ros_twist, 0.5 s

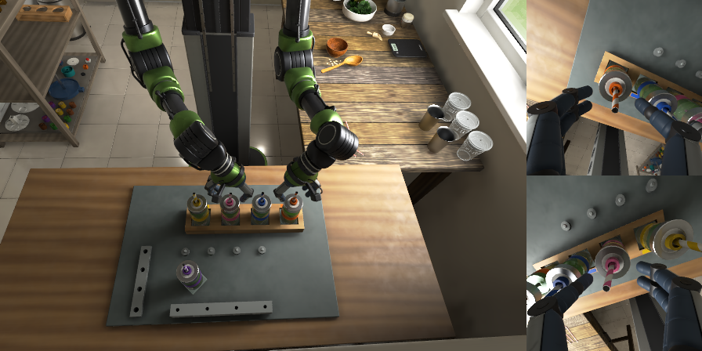R 501 44 1032, 0 0 -100, -28 -96 0, 61, tips 0 -39 145, 12 38 146, -12 40 146. L 504 231 1040, 0 0 -100, 32 -95 0, 59, tips 0 38 144, 12 -38 146, -12 -39 146. Base. Camera 890 77 1808, -50 7 -86, 4 100 6

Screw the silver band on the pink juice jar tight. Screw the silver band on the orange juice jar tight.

right_twist: {linear: {x: -0.199, y: -0.001, z: 0.038}, angular: {x: 0.00, y: 0.00, z: 0.00}}
right_gripper: {position: 0.062}
right_thumb: {thumb_x: 0.000, thumb_y: 0.000, thumb_z: 0.000}
right_index: {index_x: 0.000, index_y: 0.000, index_z: 0.000}
right_middle: {middle_x: 0.000, middle_y: 0.000, middle_z: 0.000}
left_twist: {linear: {x: -0.152, y: -0.001, z: 0.073}, angular: {x: 0.00, y: 0.00, z: 0.00}}
left_gripper: {position: 0.061}
left_thumb: {thumb_x: 0.000, thumb_y: 0.002, thumb_z: 0.002}
left_index: {index_x: 0.000, index_y: 0.000, index_z: 0.000}
left_middle: {middle_x: 0.000, middle_y: 0.000, middle_z: 0.000}
cmd_vel: {linear: {x: 0.000, y: 0.000}, angular: {z: 0.000}}
